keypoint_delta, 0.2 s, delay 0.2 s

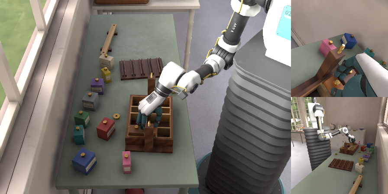R 21 938 799, 4 99 -15, -89 -3 -45, 24, tips 15 28 124, 24 66 126, 6 67 125, -10 41 62, -21 39 57. Base. Camera 1030, 0 70 71, 100 0 0

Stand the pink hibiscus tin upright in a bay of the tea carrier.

R499494500496500497504500501t500500500i500500500m500498500r500500503l500500503 B500500500
